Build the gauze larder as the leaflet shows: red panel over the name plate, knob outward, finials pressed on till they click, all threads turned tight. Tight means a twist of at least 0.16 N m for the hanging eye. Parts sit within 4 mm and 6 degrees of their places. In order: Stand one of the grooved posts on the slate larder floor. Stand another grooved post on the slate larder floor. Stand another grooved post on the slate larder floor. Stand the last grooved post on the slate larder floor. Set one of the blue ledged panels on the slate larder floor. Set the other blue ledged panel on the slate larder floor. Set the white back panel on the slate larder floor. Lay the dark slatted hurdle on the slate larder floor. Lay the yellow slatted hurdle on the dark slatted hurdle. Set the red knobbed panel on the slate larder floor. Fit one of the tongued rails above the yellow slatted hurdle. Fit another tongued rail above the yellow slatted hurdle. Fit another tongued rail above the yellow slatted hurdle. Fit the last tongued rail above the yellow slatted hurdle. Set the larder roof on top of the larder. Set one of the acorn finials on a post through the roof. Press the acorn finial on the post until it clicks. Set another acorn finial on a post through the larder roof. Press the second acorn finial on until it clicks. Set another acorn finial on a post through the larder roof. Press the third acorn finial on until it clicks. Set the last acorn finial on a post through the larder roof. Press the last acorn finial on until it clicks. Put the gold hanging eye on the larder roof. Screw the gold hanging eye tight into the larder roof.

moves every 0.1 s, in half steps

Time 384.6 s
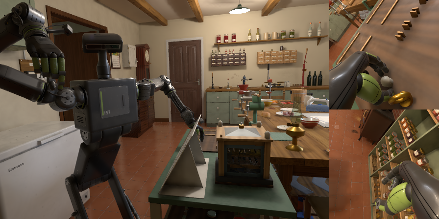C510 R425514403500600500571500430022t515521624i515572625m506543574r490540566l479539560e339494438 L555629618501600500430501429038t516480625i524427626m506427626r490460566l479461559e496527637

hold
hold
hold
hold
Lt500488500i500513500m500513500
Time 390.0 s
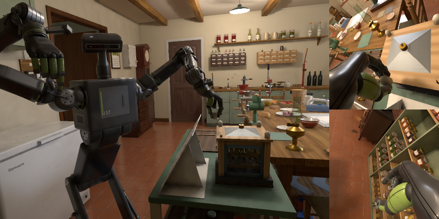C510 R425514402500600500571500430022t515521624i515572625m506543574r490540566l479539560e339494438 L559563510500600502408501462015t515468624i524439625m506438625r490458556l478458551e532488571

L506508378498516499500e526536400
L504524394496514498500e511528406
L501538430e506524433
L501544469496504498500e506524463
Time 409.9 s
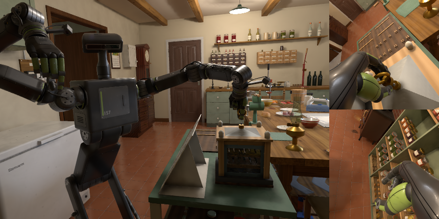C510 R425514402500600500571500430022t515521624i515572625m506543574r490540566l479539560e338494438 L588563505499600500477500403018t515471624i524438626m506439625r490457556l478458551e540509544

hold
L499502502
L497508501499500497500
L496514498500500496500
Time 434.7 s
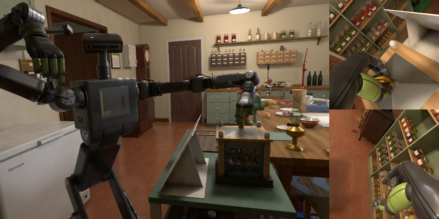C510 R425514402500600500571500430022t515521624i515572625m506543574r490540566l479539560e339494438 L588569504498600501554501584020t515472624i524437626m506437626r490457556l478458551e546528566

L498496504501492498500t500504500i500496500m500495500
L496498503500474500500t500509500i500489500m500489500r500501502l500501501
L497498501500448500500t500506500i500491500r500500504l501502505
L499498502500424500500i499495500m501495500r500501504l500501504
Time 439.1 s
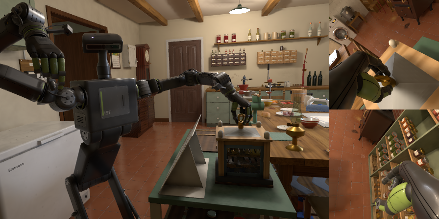C510 R425514403500600500571500430022t515521624i515572625m506543574r490540566l479539560e339494438 L587569504499600499421500562017t516470624i524438626m506438625r490459558l479459552e540519590

L499498502497584501500
L499498502498582499500i498508497r499499499l500499499
L499498502500582500500
L499498502500582500500e514524469
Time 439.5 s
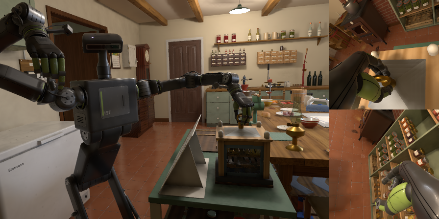C510 R425514402500600500571500430022t515521624i515572625m506543574r490540566l479539560e339494438 L588569504498600499470500595017t516471624i524438625m506439625r490458557l478458551e540523591

L497498501500588500500t499485496r500499499e520532449
L496498503500598500500
L496498503498598499500
L497498501498586499500
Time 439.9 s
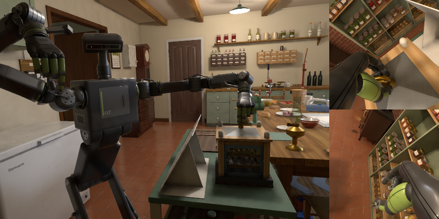C510 R425514402500600500571500430022t515521624i515572625m506543574r490540566l479539560e339494438 L588570504498600500537501593017t515470624i524438625m506439625r490458556l478458551e545528577

L496496503500562500500t499488497i499507498m500505498r500499499
L496496503500530500500t499490497
Li499506498m500504498
hold
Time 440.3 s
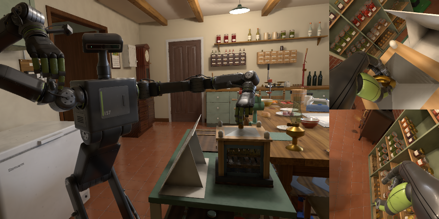C510 R425514402500600500571500430022t515521624i515572625m506543574r490540566l479539560e338494438 L587570504498600500555501584018t515471624i524438625m506439625r490457556l478458551e546528567

hold
hold
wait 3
Lt500493498i499505499m500504499
L499496502500498500500t500498500i500502500m500501500
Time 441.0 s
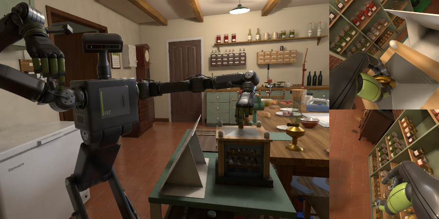C510 R425514402500600500571500430022t515521624i515572625m506543574r490540566l479539560e338494438 L587570504498600500555501584018t515471624i524438625m506438625r490457556l478458551e546528567

L499496502500496500500t500501500i500499500m500499500
L497496501500490500500t500503500i500497500m500497500
L497496501501466498500t500505500i500495500m500495500
L498498504501438498500t500509500i500490500m500489500r500502504l501502502
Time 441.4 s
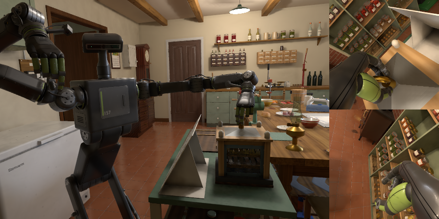C510 R425514402500600500571500430022t515521624i515572625m506543574r490540566l479539560e339494438 L588569504498600501544500590024t515474624i525435626m506435625r490457556l478458551e545528571

L498498504500418500500t500506500i499492500m500492500l501503503e483496591
L498498504500406500500t500503500r500502507l500501504
L497498501498406499500r500500504l500501503
L496498498498412499500r500500502
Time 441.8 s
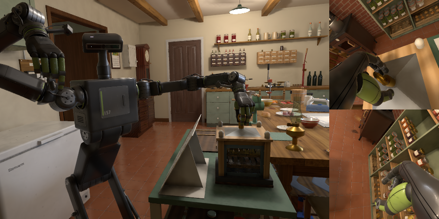C510 R425514403500600500571500430022t515521624i515572625m506543574r490540566l479539560e339494438 L588569505498600500481500598038t515480624i524427626m506427625r490459562l478460555e542527589

L496498498498416499500r500500502l500500502e489486528
L498498499498416499500l500500502
L500496500498416499500r500500502
L499498502500410500500r500500502l501500502
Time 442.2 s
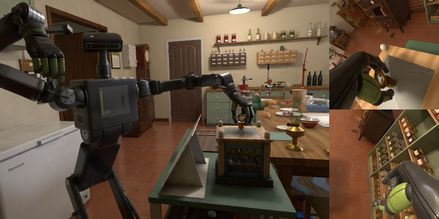C510 R425514402500600500571500430022t515521624i515572625m506543574r490540566l479539560e339493438 L588569504499600498434500575038t515480624i524427626m506427625r490459564l478461557e540525593

L497496501500406500500e511480463
L500496500500402500500l501500502
L500496500503396499500r500501501l500500501
L500498500503394499500e517478407
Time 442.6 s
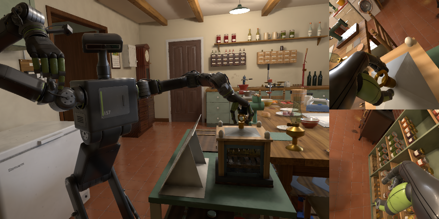C510 R425514403500600500571500430022t515521624i515572625m506543574r490540566l479539560e339494438 L588569504500600498400500505038t515480624i524427626m506427625r490459566l479461559e543521582

L499498502503394499500
L499498502502394501500
L496498503502394501500e502496397
L496500503502402501500e494486404
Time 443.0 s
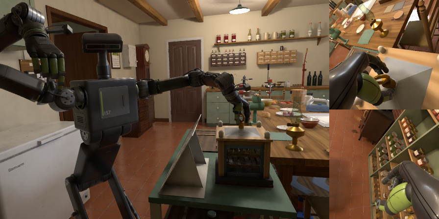C510 R425514402500600500571500430022t515521624i515572625m506543574r490540566l479539560e339494438 L588569504502600498425500434038t515480624i524427626m506427625r490460566l479461560e545519562

L496500503502418501500e490478413
L497496501502446501500
L497494501500476500500
L498498504
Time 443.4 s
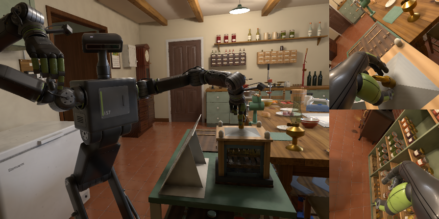C510 R425514402500600500571500430022t515521624i515572625m506543574r490540566l479539560e338494438 L588569504502600500458501409038t515480624i524427626m506427625r490460566l479461560e543516550

hold
hold
hold
hold
L499500502
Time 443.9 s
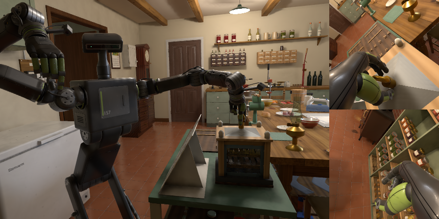C510 R425514402500600500571500430022t515521624i515572625m506543574r490540566l479539560e339494438 L588569504502600500458501409038t515480624i524427626m506427625r490460566l479461560e543516550

hold
hold
Lt500498500i500504500m501502500e497490496
L499498502500502500500t500495500i500506500m501505500
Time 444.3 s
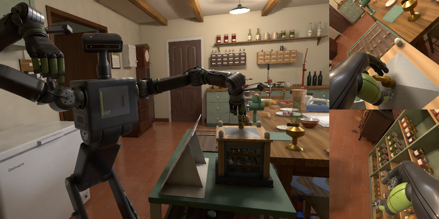C510 R425514402500600500571500430022t515521624i515572625m506543574r490540566l479539560e339494438 L588570504502600500458500409037t515479624i524428626m506427625r490460566l479461560e543516550

Li500506500
Lt500495500i500506500m500505500e496490498
Lt500496500i500506500m500505500
L498498504500502500500t500496500i500506500m500505500
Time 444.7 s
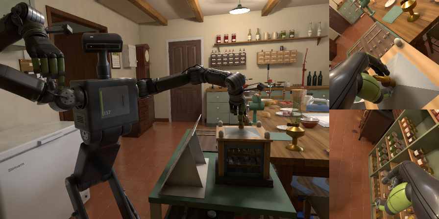C510 R425514402500600500571500430022t515521624i515572625m506543574r490540566l479539560e338494438 L588569504502600500457501409024t515473624i524436626m507434625r490460566l479461560e542514550

L498498504t500496500i500507500m500505500
Lt500501500i500502499m500505500
L499498502500502500500m500505500
L499500502500508500500t501490498i499507498m499503499r500500499l500500499
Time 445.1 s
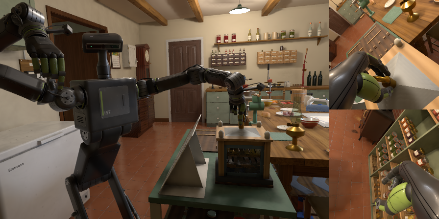C510 R425514402500600500571500430022t515521624i515572625m506543574r490540566l479539560e338494438 L588569504502600500456501410021t515474625i524438626m507439626r490460566l479461560e542514550

L499500502500534500500t502481495i498511497m499505497r500500497l501500497
L499498502500564500500t501481495m499505497
L499498502499590502500i498511497m500506497r500500497l501499497
L499500502497606501500m500507497r500500497l501500497
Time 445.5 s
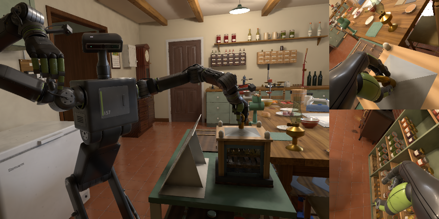C510 R425514402500600500571500430022t515521624i515572625m506543574r490540566l479539560e338494438 L588570504501600500423501436017t516471624i524439626m506439625r490460563l479461557e543513561

L498498504497612501500t500482494i498512496r500500497l500500498
L498500504500612500500t501479493i498513495m500508496r500500497l500500498e490518604
L497500501500612500500t501477492i498514495m500509496r500500497l500500498
L497500501499610502500l500499498
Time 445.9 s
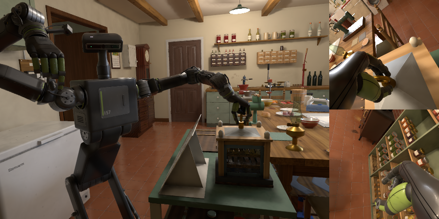C510 R425514403500600500571500430022t515521624i515572625m506543574r490540566l479539560e339494438 L588570504500600499401500514016t516470624i525440626m506439625r491460560l479461554e542517583

L499498502497600501500m500510496r500499498l500499498
L499500502497590501500e488516539
L499500502499584502500
L499498502499580502500r499499499l500499499
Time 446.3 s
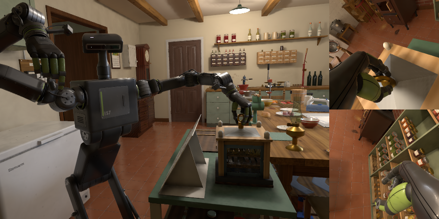C510 R425514403500600500571500430022t515521624i515572625m506543574r490540566l479539560e339494438 L588570504499600499428500569016t516470624i525440626m506439625r491460558l479460552e539521592

L499498502497574501500
L499498502498566499500
L497498501500558500500t496477492i496514495m500508496r500499499
L495498502500554500500
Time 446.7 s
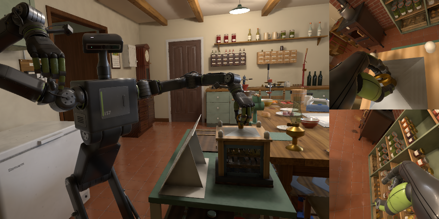C510 R425514402500600500571500430022t515521624i515572625m506543574r490540566l479539560e339494438 L588570504498600499475500597015t521470624i525439626m505441625r490459557l478459551e541524590

L495498502500554500500t493478492r500498499
L495498502500554500500
L495498502500554500500t490479492i497517494m501507497e514500453
L496496503500554500500
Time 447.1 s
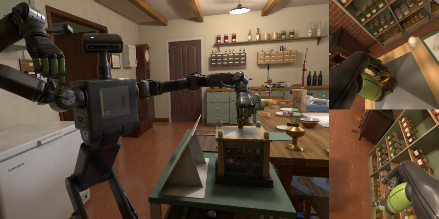C510 R425514402500600500571500430022t515521624i515572625m506543574r490540566l479539560e339494438 L588570504498600499513501599015t523469624i524438626m505442624r490457556l478459551e543525582

L495496502500546500500t487479492m501506497
L495496502500526500500
hold
L494496503t484478492m501503498
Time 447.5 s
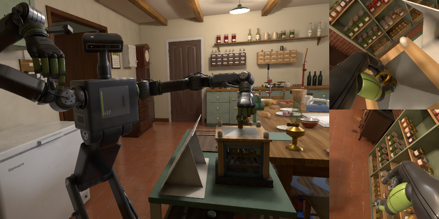C510 R425514402500600500571500430022t515521624i515572625m506543574r490540566l479539560e338494438 L588570504498600499532502595014t525469624i524437626m505443624r490457556l478459551e544525576

hold
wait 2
Lt495488497i499511497m501502499
Lt498498500i500502500m500501500
Lt500502500i500498500m500498500
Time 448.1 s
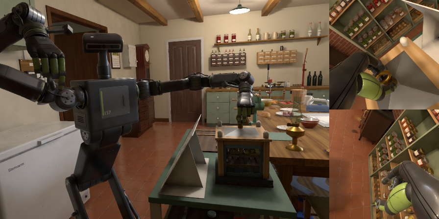C510 R425514402500600500571500430022t515521624i515572625m506543574r490540566l479539560e338494438 L588570504498600499532502595015t526469624i524437627m505443624r490457556l478459551e545525576

Lt499504500i499496500m500496500
Lt497508500i500491499m500489500r500501501l500501501
Lt493513500i500487499m501482500r500501502l501502503
Lt492509500i500491499m501483500r500502506l501502505
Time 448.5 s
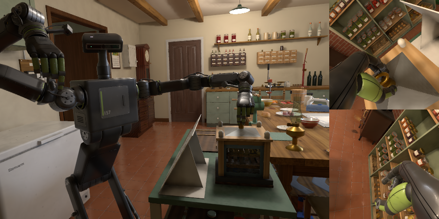C510 R425514403500600500571500430022t515521624i515572625m506543574r490540566l479539560e338494438 L587569504498600499533501594033t523477624i524428626m505432625r490458557l478460552e545525576

Lt493504500i500496499m501492500r500501504
Lt496500500m501499501r500501507
Li500501500m501502501l500500502
Lt499500500r500501503
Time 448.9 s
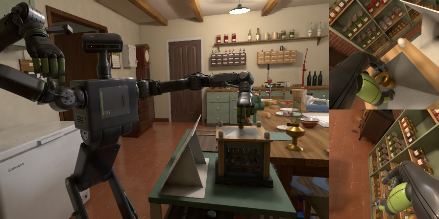C510 R425514402500600500571500430022t515521624i515572625m506543574r490540566l479539560e339494438 L588570504498600500533501594043t516482624i524424625m506424625r490460564l479461556e545525576

Lt499500500m500501500r500500502l500500502
Lr500500501l500500502
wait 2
L499470502
L499442502
